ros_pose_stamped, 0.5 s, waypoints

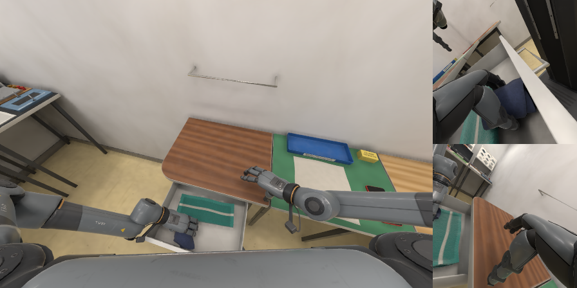R 343 -161 892, 26 20 -94, 70 64 33, 96, tips 17 -13 122, 29 106 124, 6 107 125, -18 107 121. L 232 136 695, -2 -12 -99, 19 97 -12, 72, tips 17 -2 125, 28 -92 126, 6 -88 126, -16 -90 123. Base. Head -2 52. Camera 126 -2 1443, 62 -2 -78, -3 -100 0
right_pose: {position: {x: 0.3426, y: -0.1613, z: 0.8924}, orientation: {x: 0.400, y: 0.901, z: 0.149, w: 0.079}}
right_gripper: {position: 0.0960}
right_thumb: {thumb_x: 0.0167, thumb_y: -0.0131, thumb_z: 0.1216}
right_index: {index_x: 0.0290, index_y: 0.1058, index_z: 0.1235}
right_middle: {middle_x: 0.0056, middle_y: 0.1070, middle_z: 0.1247}
right_ring: {ring_x: -0.0179, ring_y: 0.1066, ring_z: 0.1215}
left_pose: {position: {x: 0.2318, y: 0.1360, z: 0.6949}, orientation: {x: -0.097, y: -0.994, z: 0.059, w: 0.007}}
left_gripper: {position: 0.0718}
left_thumb: {thumb_x: 0.0167, thumb_y: -0.0017, thumb_z: 0.1246}
left_index: {index_x: 0.0277, index_y: -0.0922, index_z: 0.1258}
left_middle: {middle_x: 0.0056, middle_y: -0.0878, middle_z: 0.1261}
left_ring: {ring_x: -0.0164, ring_y: -0.0901, ring_z: 0.1230}
base: {forward: 0.0000, left: 0.0000, turn_left: 0.000}
head: {pan: -0.028, tilt: 0.899}

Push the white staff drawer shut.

right_pose: {position: {x: 0.3425, y: -0.1612, z: 0.8924}, orientation: {x: 0.400, y: 0.901, z: 0.149, w: 0.079}}
right_thumb: {thumb_x: 0.0169, thumb_y: -0.0132, thumb_z: 0.1216}
right_index: {index_x: 0.0292, index_y: 0.1055, index_z: 0.1232}
right_middle: {middle_x: 0.0056, middle_y: 0.1072, middle_z: 0.1246}
right_ring: {ring_x: -0.0177, ring_y: 0.1057, ring_z: 0.1215}
left_pose: {position: {x: 0.2321, y: 0.1364, z: 0.6969}, orientation: {x: -0.097, y: -0.994, z: 0.046, w: 0.003}}
left_gripper: {position: 0.0876}
left_thumb: {thumb_x: 0.0167, thumb_y: 0.0052, thumb_z: 0.1233}
left_index: {index_x: 0.0282, index_y: -0.0988, index_z: 0.1244}
left_middle: {middle_x: 0.0056, middle_y: -0.0989, middle_z: 0.1245}
left_ring: {ring_x: -0.0170, ring_y: -0.0991, ring_z: 0.1215}
